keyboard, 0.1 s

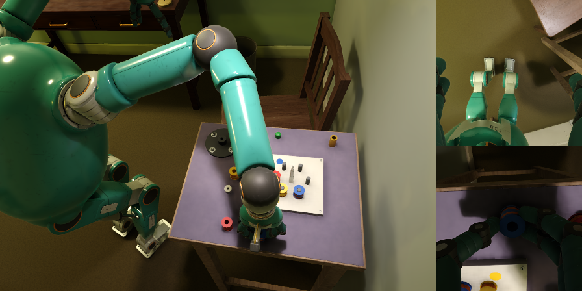R 10 737 267, 0 100 0, -98 0 19, 19, tips 0 -17 145, 12 18 147, -12 19 147. L -289 561 902, 0 100 0, 80 0 -60, 126, tips 0 75 145, 12 -74 147, -12 -74 147. Base. Camera 768, -10 80 58, 99 13 0

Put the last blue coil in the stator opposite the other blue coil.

R> d4 r11 w11 e1 x15
